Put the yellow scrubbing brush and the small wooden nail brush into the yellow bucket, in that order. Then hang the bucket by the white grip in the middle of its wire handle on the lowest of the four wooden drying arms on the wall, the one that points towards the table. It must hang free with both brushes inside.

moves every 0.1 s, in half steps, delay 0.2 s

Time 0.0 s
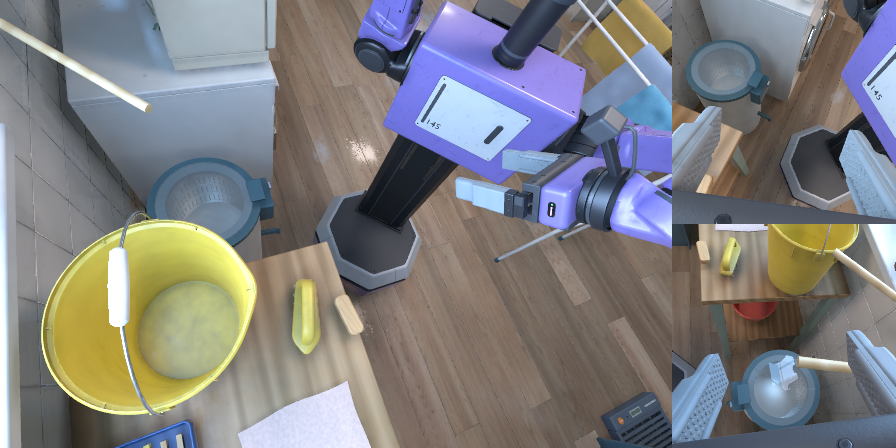C565 R470578402499569427409468472094e541553397 L570593316456568559582504557094e670568316

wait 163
R503504484501498496500
R504512464500494490497
R507520435500488484500
R509528414501484480497
R513534396502482476500e499508473
R516540386500482474497e495510468
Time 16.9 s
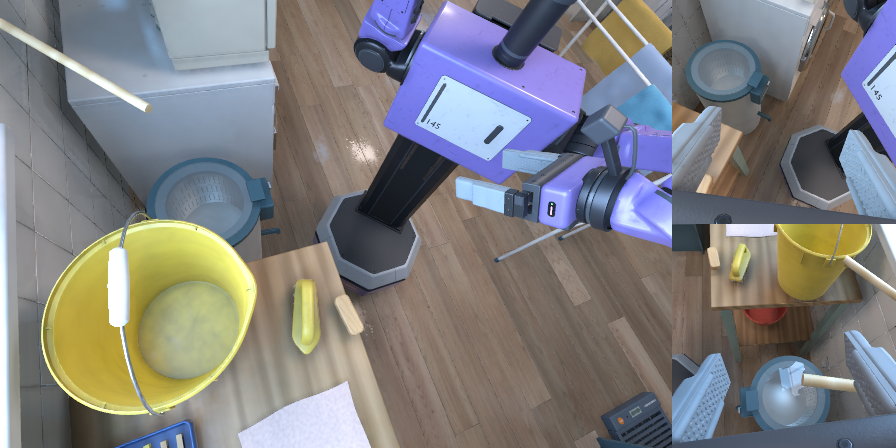C565 R471580395506569428409474467088e541553397 L570593317456568559582504557094e670568316

R521544383500482474500e498512465
R525546381501484477500e502510473
R530550385499486479500e505512468
R533554387498488480495e506516461
R537560393497490482500
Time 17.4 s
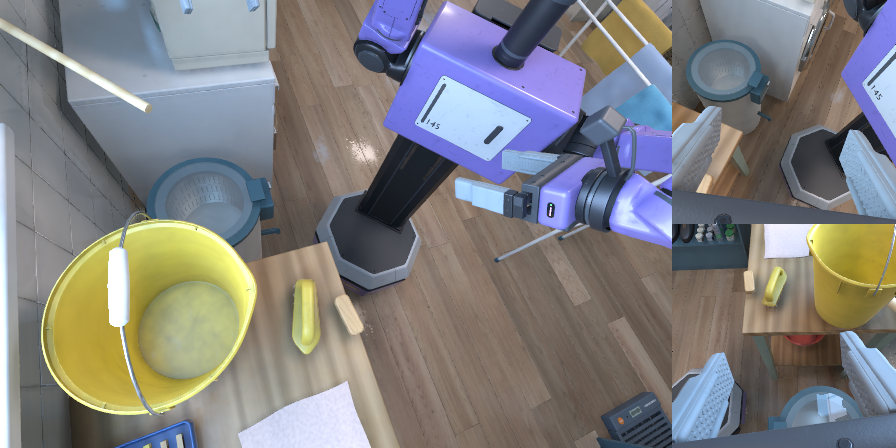C565 R475590369529566431411492455085e541555390 L570593316456568559582504557094e670568316

R538562394497492485497e514520457
R543568398496496486500e520520457
R544566406495498491500e524518465
R531546437495500493500e516504490
R516522471e505490519
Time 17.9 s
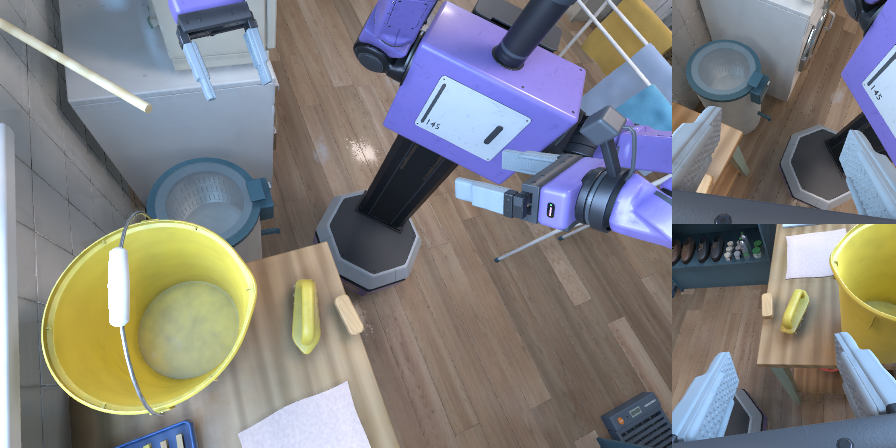C565 R483604346542560432414502449077e543559381 L570593316456568559582504557094e670568316

Re496478543
R505510494498502499497e499482536
R522534464497502497500
R540562432495506496500
R553580417494508495500
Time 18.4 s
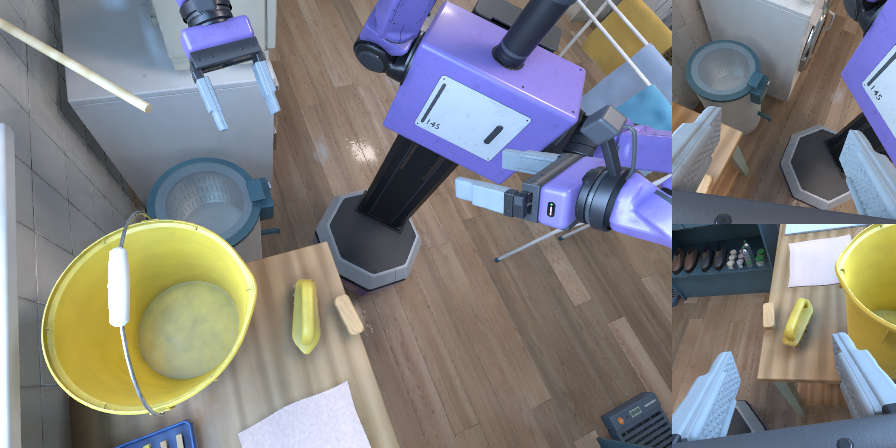C565 R487609339543558431414503449074e544557384 L570593317456568559582504557094e670568316

R556586416493510496495e530516470
R558586423493512496500e523506488
R557586431493516499497e519500502
R558588433494520501500e516498506
R558590433496522502497e509498505
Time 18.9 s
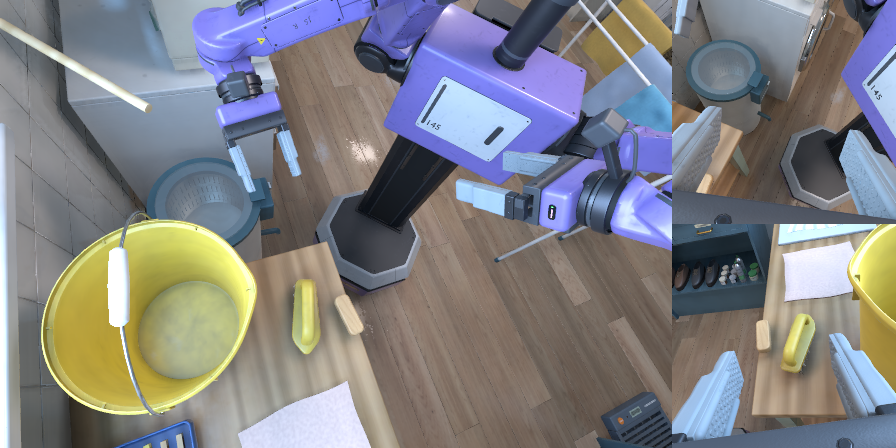C565 R499627321540553425411504455066e549560378 L570593316456568559582504557094e670568316

R556592432497524503500e502498504
R553594432502528504500e496500499
R549598434505532504500e491504492
R542598439509534505500e486508483
R533596447512534505500e486516473
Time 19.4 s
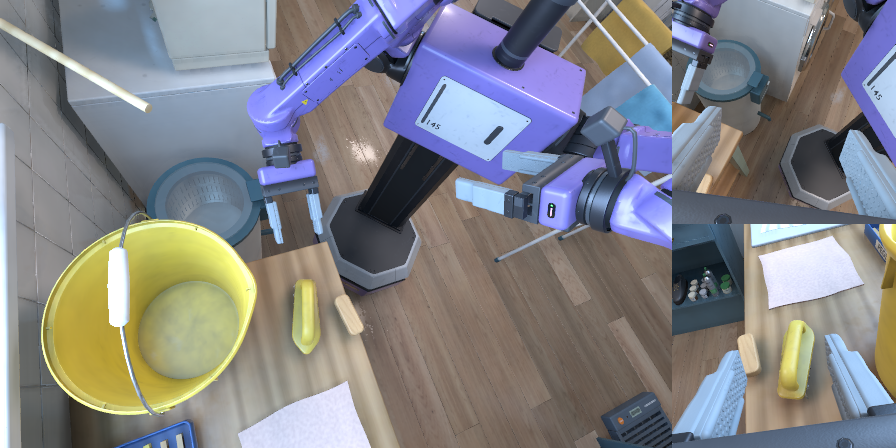C565 R511647306525552418404502471063e551560379 L570593316456568559582504557094e670568316

R523584454512532505500e489520470
R512566466510526503500e489520473
R505544478509518502500e488514480
R500522490504510501500e492506491
hold
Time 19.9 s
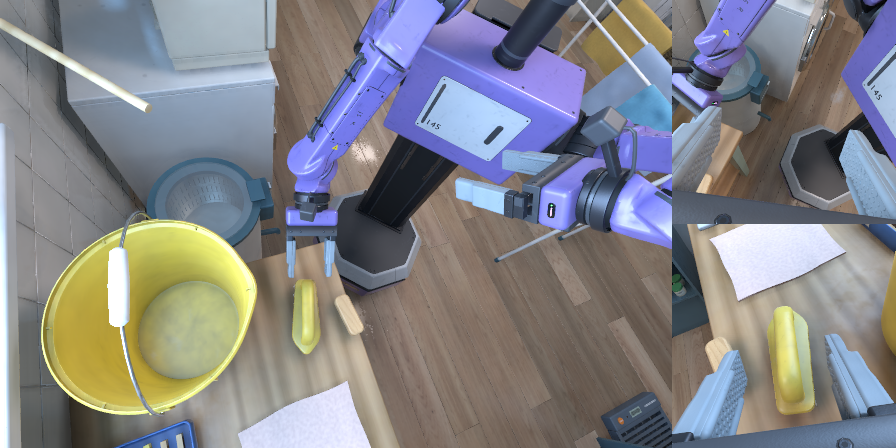C565 R517666295505559419400500494063e548564373 L570593316456568559582504557094e670568316

hold
hold
hold
hold
hold
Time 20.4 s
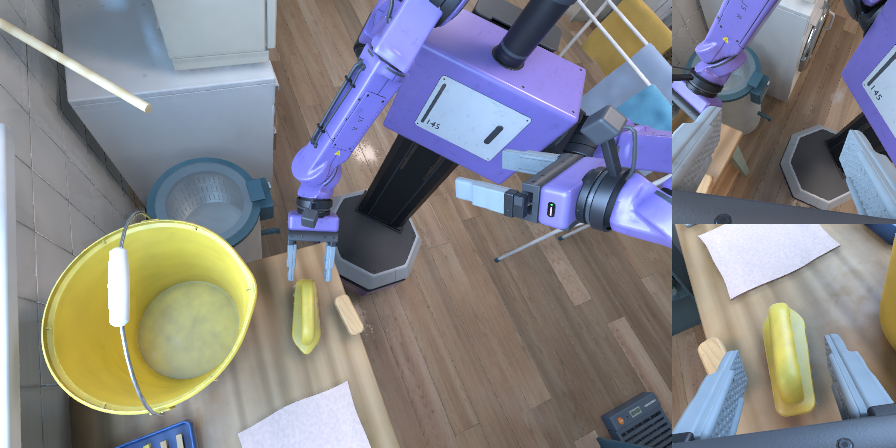C565 R517668295503560420400500497063e547564372 L570593316456568559582504557094e670568316

hold
hold
hold
hold
hold
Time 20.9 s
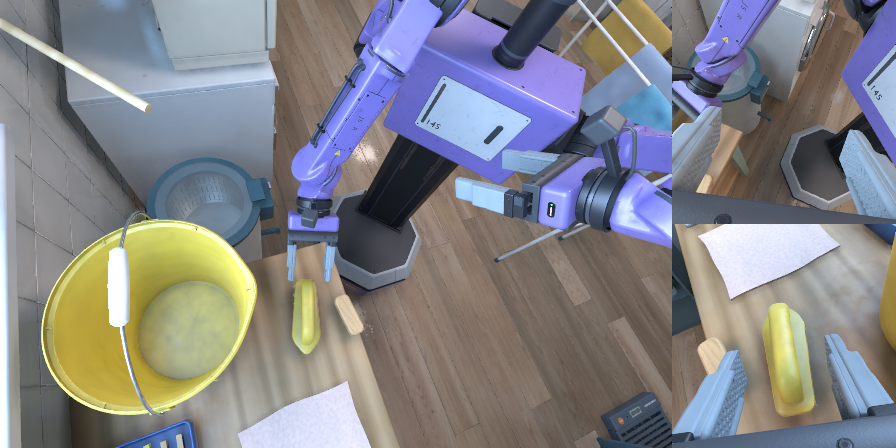C565 R517668295503560420400500497063e547564372 L570593316456568559582504557094e670568316

hold
hold
hold
hold
hold
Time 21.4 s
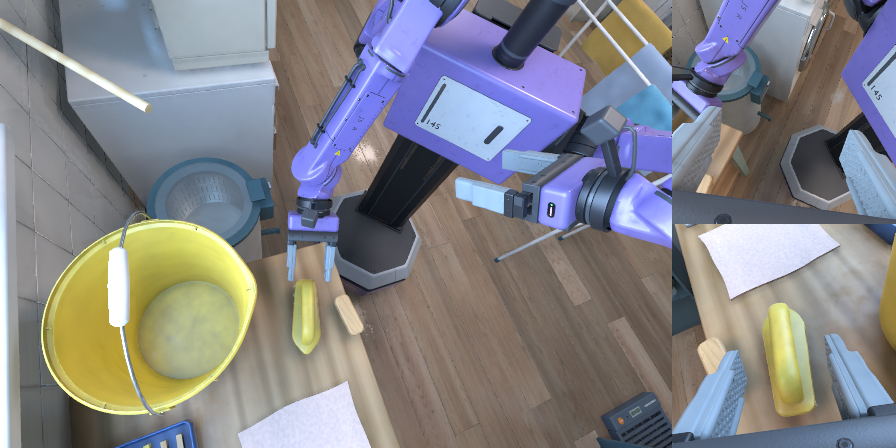C565 R517668295503560420400500497063e547564372 L570593316456568559582504557094e670568316

hold
hold
hold
hold
hold
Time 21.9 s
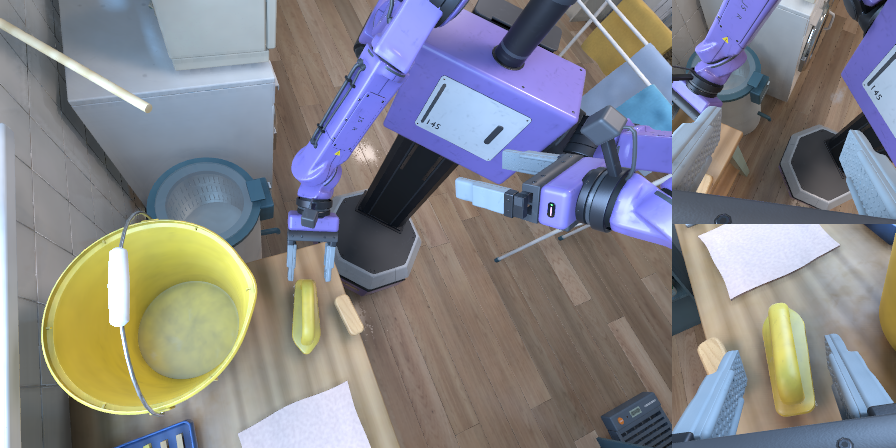C565 R517668295503560420400500497063e547564372 L570593316456568559582504557094e670568316

hold
hold
hold
hold
hold
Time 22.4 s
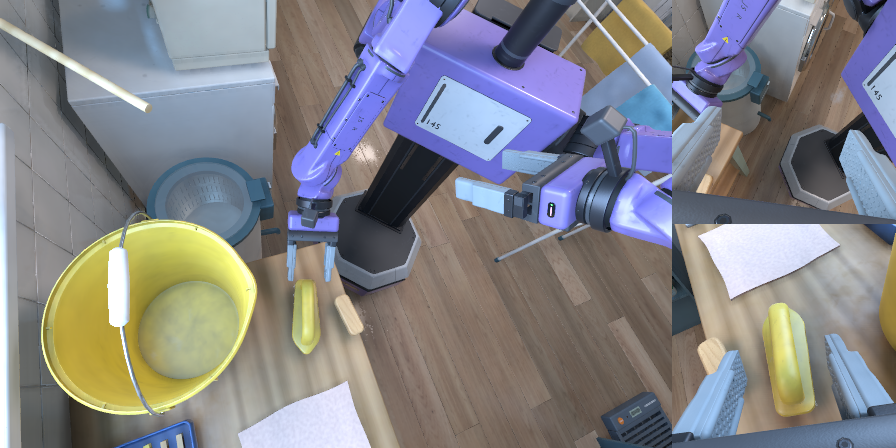C565 R517668295503560420400500497063e547564372 L570593316456568559582504557094e670568316

hold
hold
hold
hold
hold
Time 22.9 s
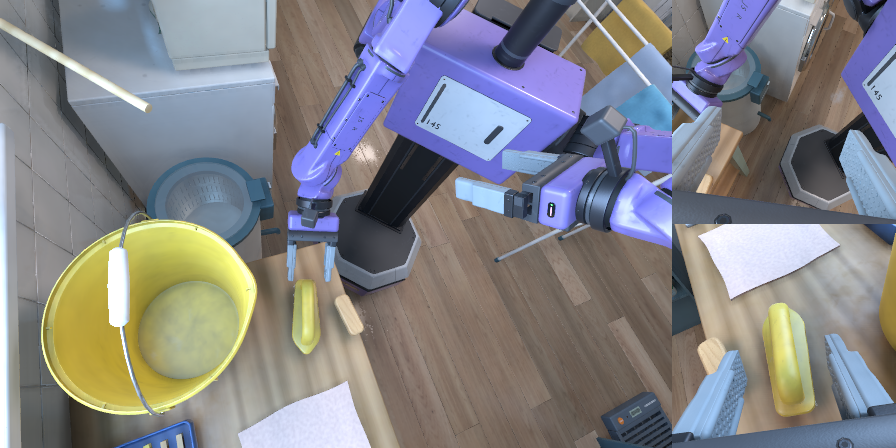C565 R517668295503560420400500497063e547564372 L570593316456568559582504557094e670568316

hold
hold
hold
hold
hold
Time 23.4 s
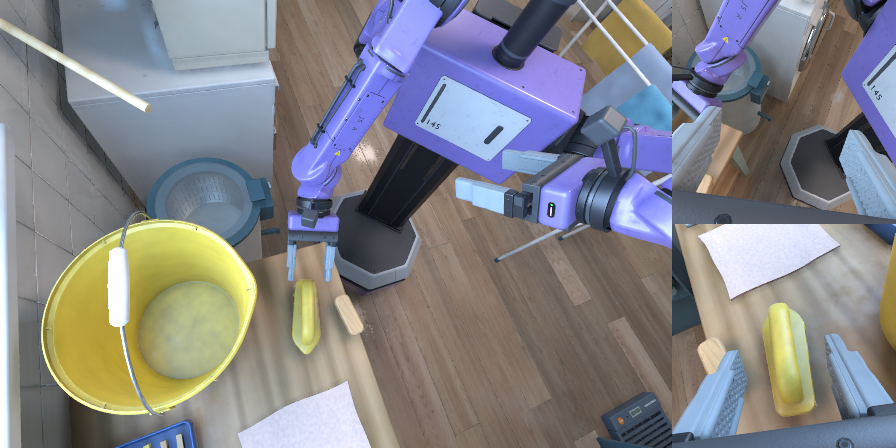C565 R517668295503560420400500497063e547564372 L570593316456568559582504557094e670568316

hold
R502514491e484508492
R504528480e466516482
R507550467500498500500e449530468
R506562458e453544456
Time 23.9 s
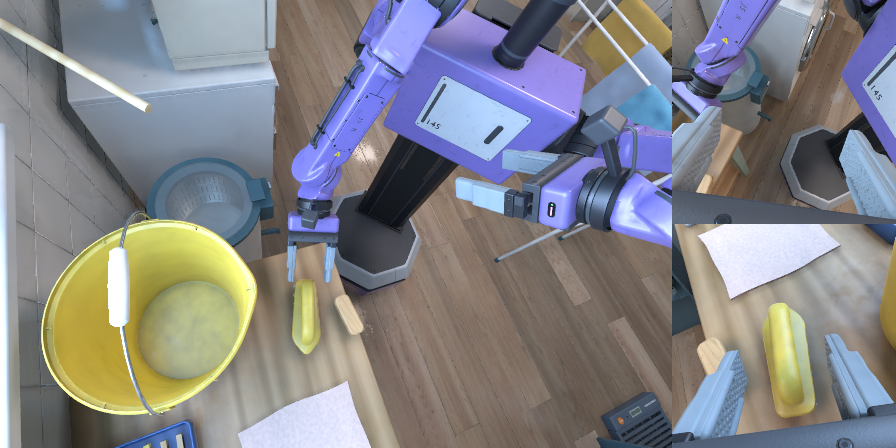C565 R517669294503560420400500497063e546565372 L570593317456568559582504557094e670568316

R506568458500498500500e468554448
R505566463
R504554470e479546462
R504542480e472536477
R500524490
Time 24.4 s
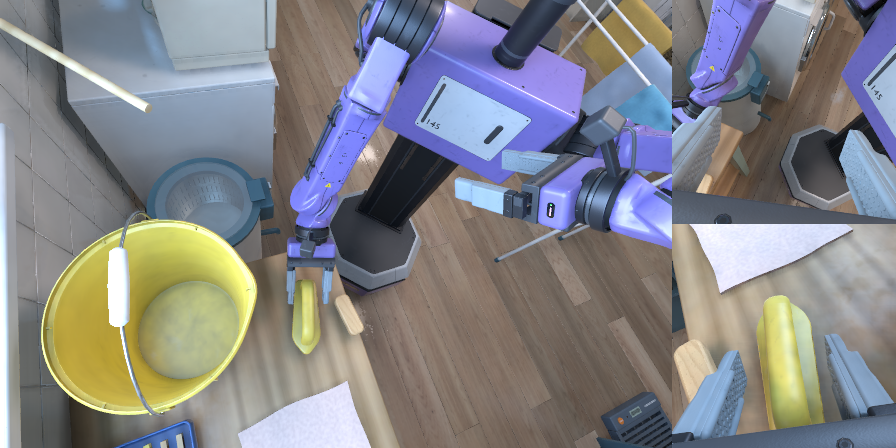C565 R518683285504560420400500496063e537574363 L569593316456568559582504557094e670568316

hold
R498500499
hold
R501498498500500500460
R500500500500500500460
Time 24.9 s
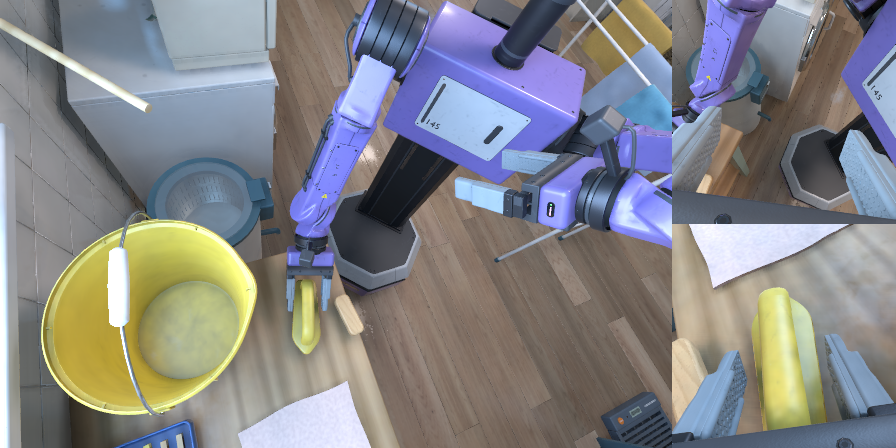C565 R519687283504560420400500496063e534579360 L570593316456568559582504557094e670568316

R500500500500500500460
R499500502500500500470
hold
hold
R500500500
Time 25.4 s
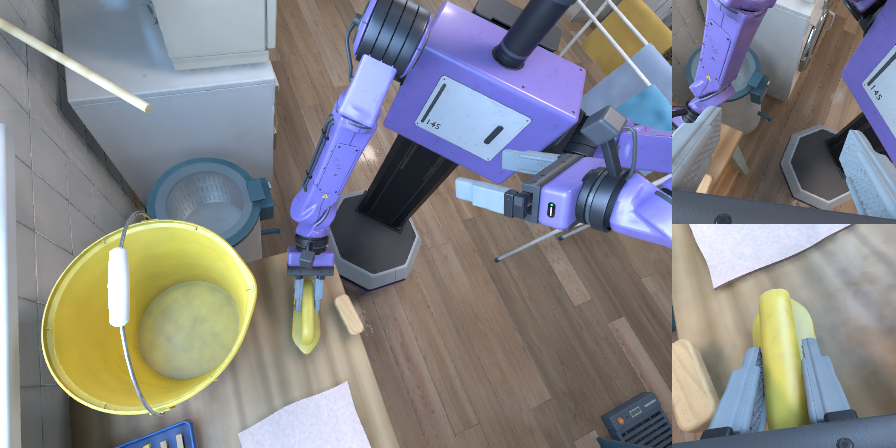C565 R519687283504560420400500496030e534579360 L570593316456568559582504557094e670568316

hold
hold
hold
hold
L500498500
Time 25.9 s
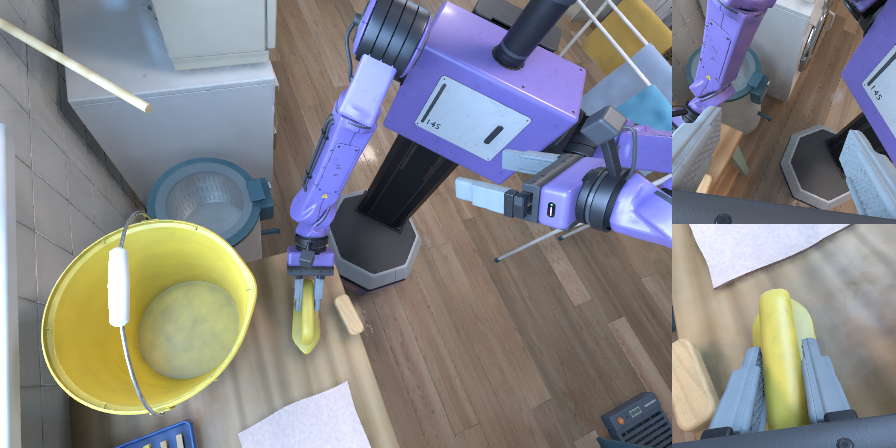C565 R519687283504560420400500495030e534579360 L570593316456568559582504557094e670568316

R500490500e497492500 L500490500e500490500
R500474500e497476500 L500474500e500474500
R500454500e499456502 L502456501e500458500
R502440501e501444506 L502440501e499448502
R502436501e501442506 L502438501e499446502
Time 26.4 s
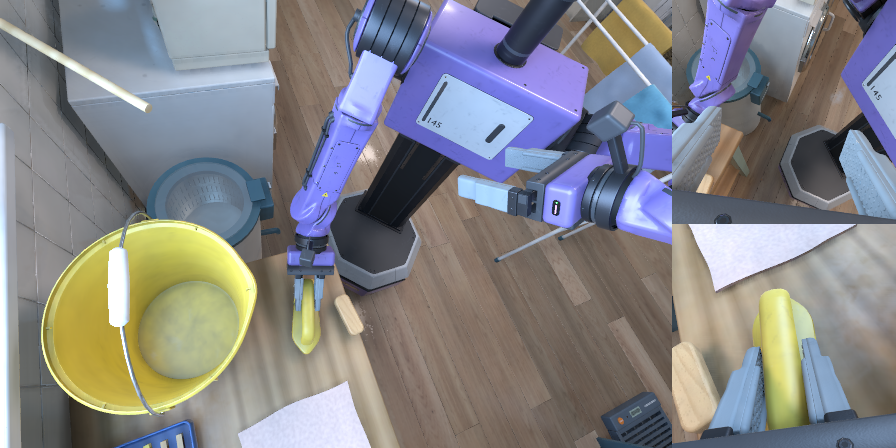C565 R519684283504560420400500496030e534577360 L570590316456568559582503557094e670567316

R502440501e500444503 L500442503e499448502
R500446500e500448500 L499448502e500448500
R500454500e498454496 L500454500e501450498
R500466500e496464492 L500466500e503456497
Re498482493
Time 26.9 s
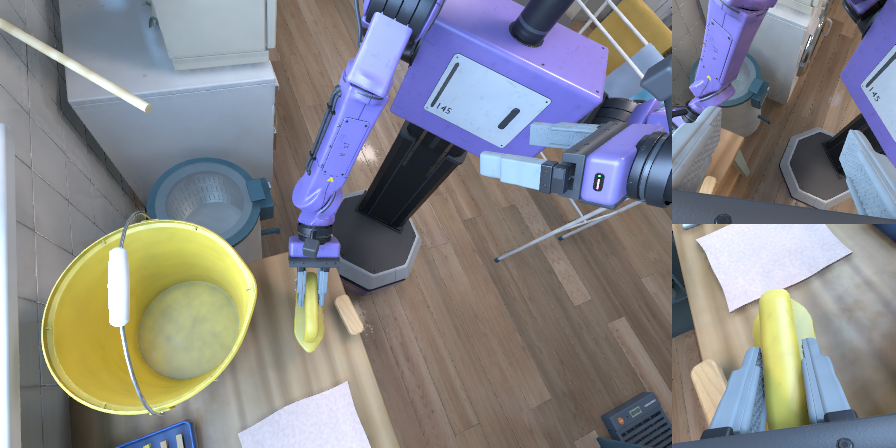C565 R519671283504560420400500496030e534564361 L570577316456568559582504557094e670555317

hold
hold
hold
L500498500
hold
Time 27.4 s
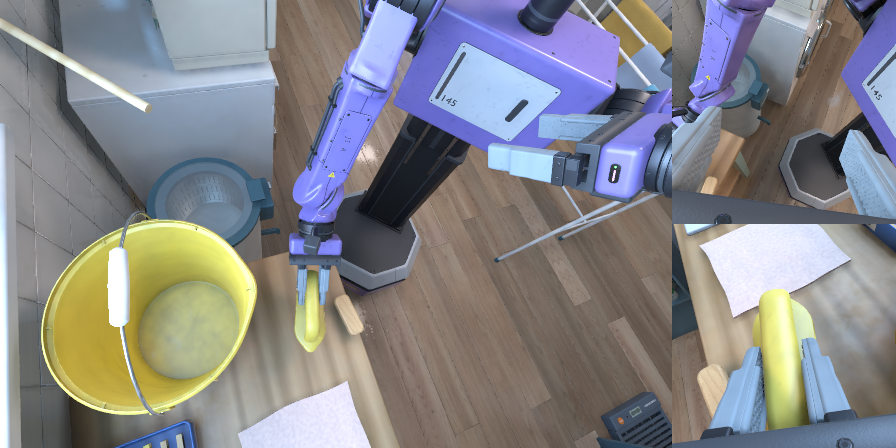C565 R519668283504560420400500496030e534560360 L570574316456568559582503557094e670550316

hold
hold
hold
hold
hold
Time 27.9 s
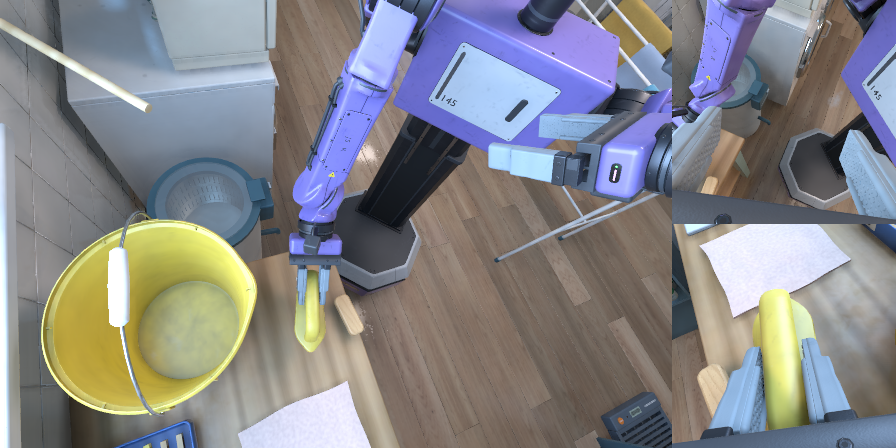C565 R519668283504560420400500496030e534560360 L570574316456568559582504557094e670550316

hold
hold
hold
hold
hold
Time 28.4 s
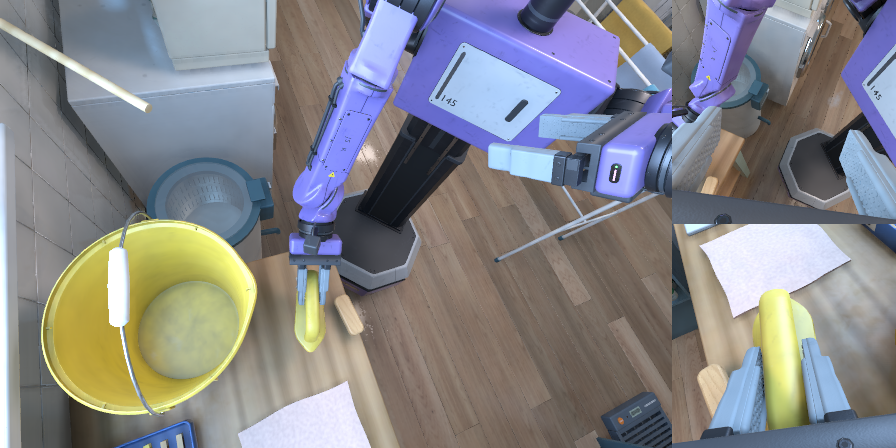C565 R519668283504560420400500496030e534560360 L570574316456568559582504557094e670550316

hold
hold
hold
hold
hold
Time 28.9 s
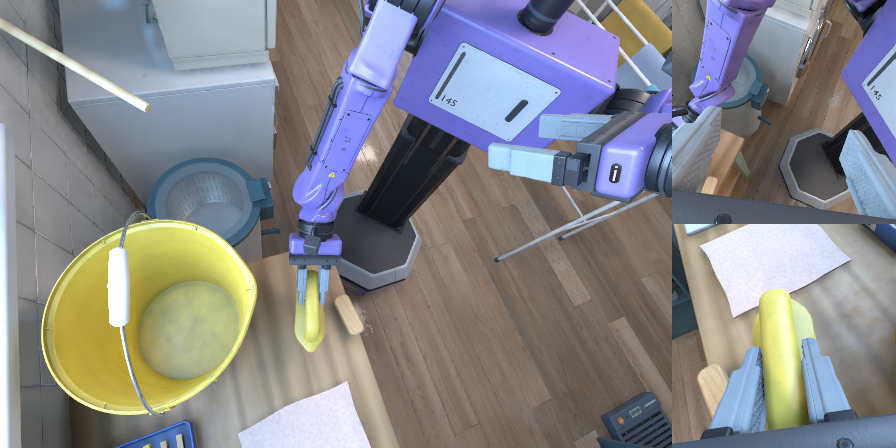C565 R519668283504560420400500496030e534560360 L570574316456568559582504557094e670550316

hold
hold
hold
hold
hold
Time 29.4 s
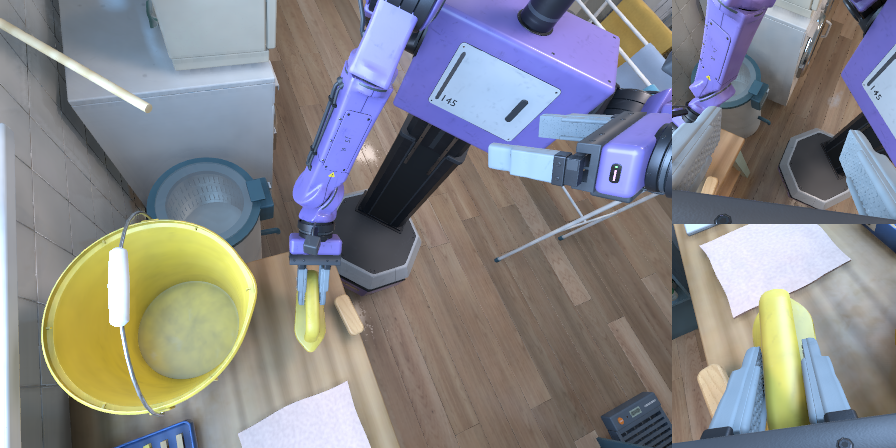C565 R519668283504560420400500496030e534560360 L570574316456568559582504557094e670550316

hold
hold
hold
hold
hold
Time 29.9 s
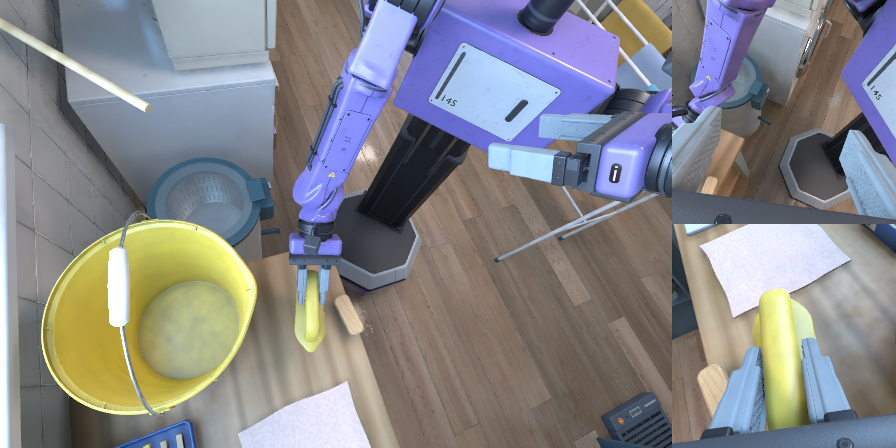C565 R519668283504560420400500496030e534560360 L570574316456568559582504557094e670550316

hold
hold
hold
hold
hold
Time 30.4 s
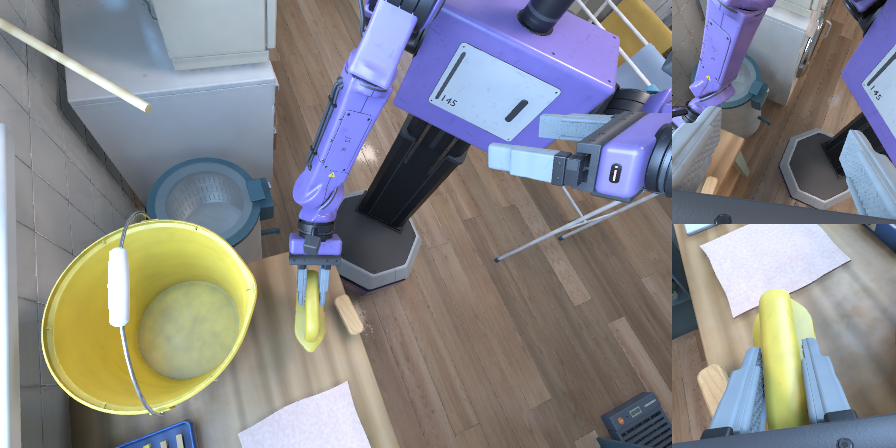C565 R519668283504560420400500496030e534560360 L570574316456568559582504557094e670550316

hold
hold
hold
hold
hold
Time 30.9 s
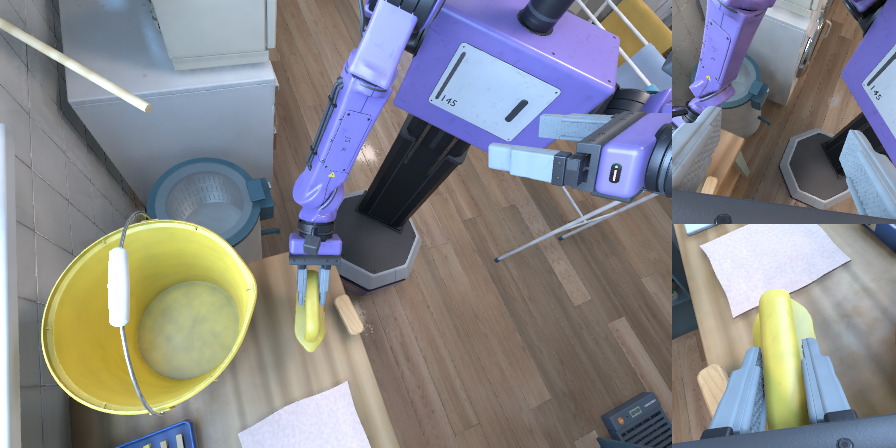C565 R519668283504560420400500496030e534560360 L570574316456568559582504557094e670550316

hold
hold
hold
hold
hold
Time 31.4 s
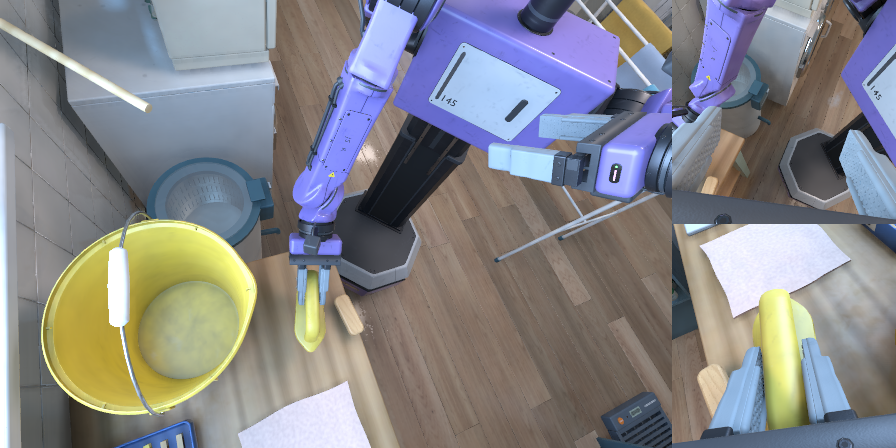C565 R519668283504560420400500496030e534560360 L570574316456568559582504557094e670550316

hold
hold
hold
hold
hold
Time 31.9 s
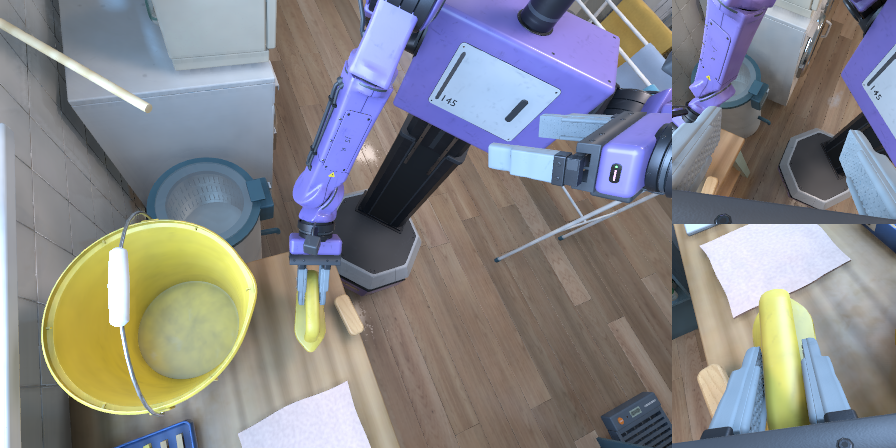C565 R519668283504560420400500496030e534560360 L570574316456568559582504557094e670550316

hold
hold
hold
hold
hold
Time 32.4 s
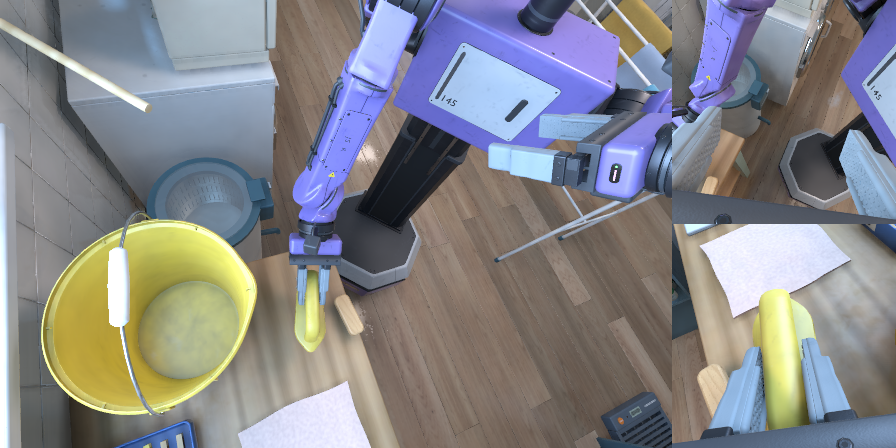C565 R519668283504560420400500496030e534560360 L570574316456568559582504557094e670550316

hold
hold
hold
hold
hold
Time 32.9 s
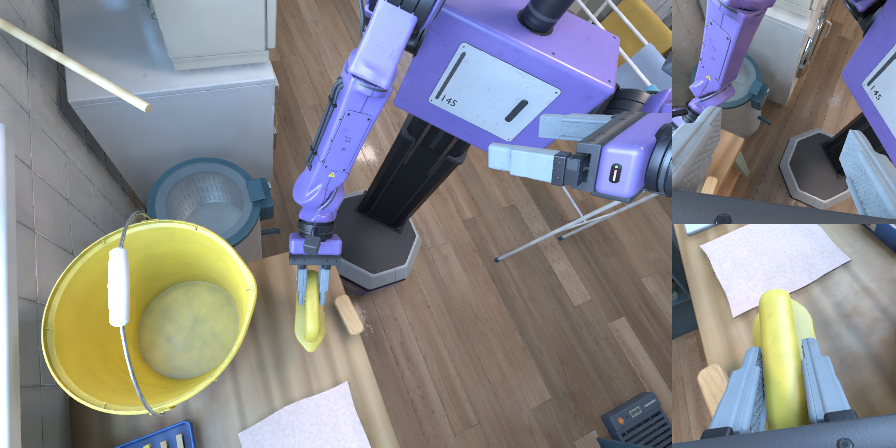C565 R519668283504560420400500496030e534560360 L570574316456568559582504557094e670550316

hold
hold
hold
hold
hold
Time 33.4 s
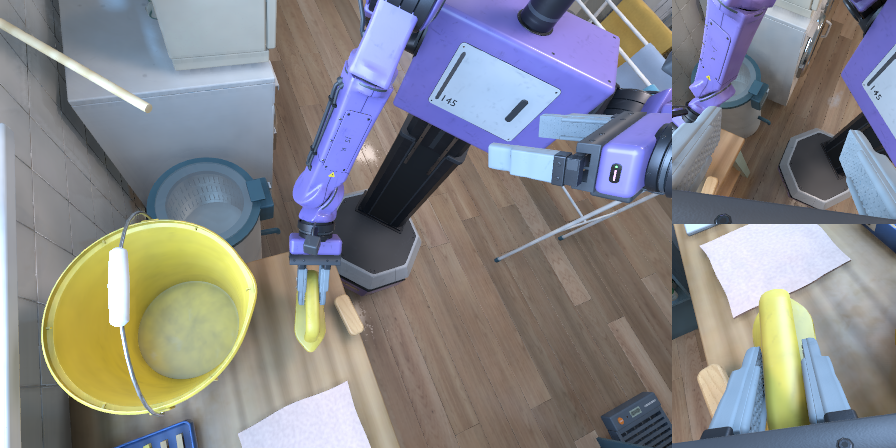C565 R519668283504560420400500496030e534560360 L570574316456568559582504557094e670550316

hold
hold
hold
hold
hold
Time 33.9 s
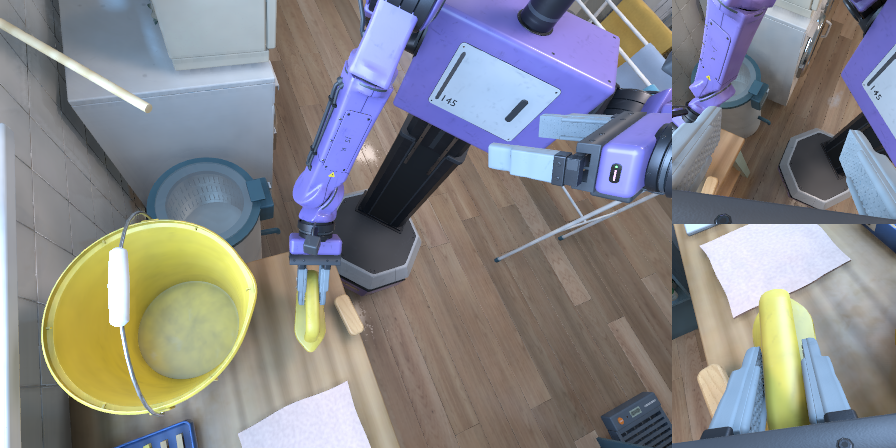C565 R519668283504560420400500496030e534560360 L570574316456568559582504557094e670550316

hold
hold
hold
hold
hold
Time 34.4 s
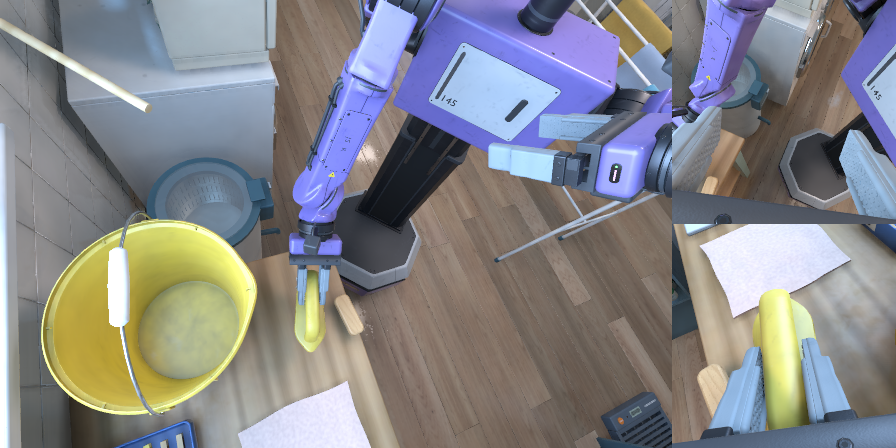C565 R519668283504560420400500496030e534560360 L570574316456568559582504557094e670550316

hold
hold
hold
hold
hold
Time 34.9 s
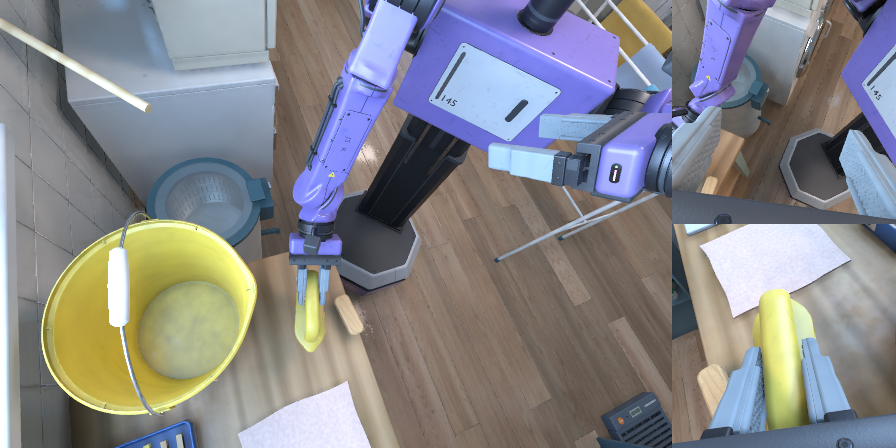C565 R519668283504560420400500496030e534560360 L570574316456568559582504557094e670550316

hold
hold
hold
hold
hold
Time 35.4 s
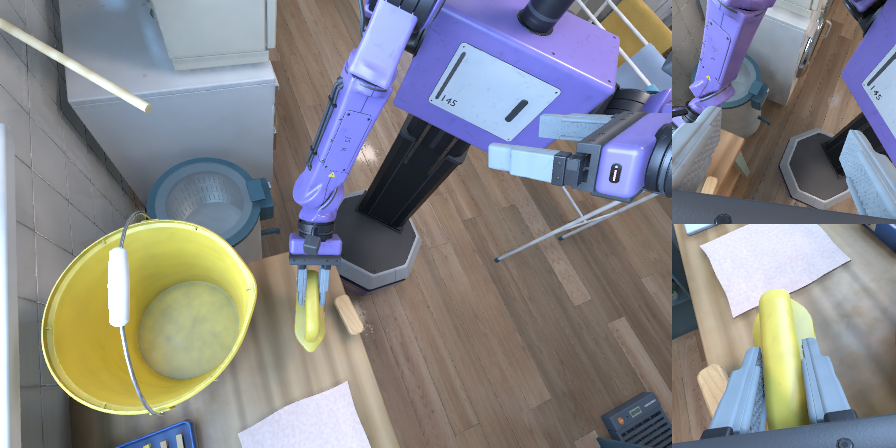C565 R519668283504560420400500496030e534560360 L570574316456568559582504557094e670550316

hold
hold
hold
hold
hold
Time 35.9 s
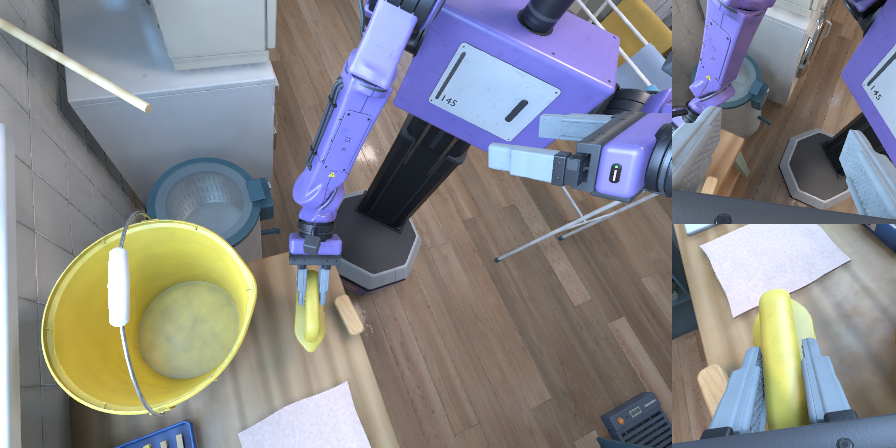C565 R519668283504560420400500496030e534560360 L570574316456568559582504557094e670550316

hold
hold
hold
hold
hold
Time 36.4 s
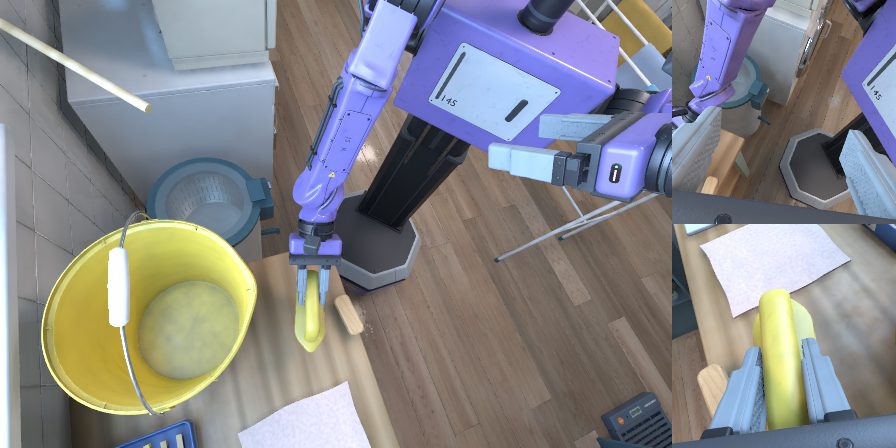C565 R519668283504560420400500496030e534560360 L570574316456568559582504557094e670550316

hold
hold
hold
hold
hold
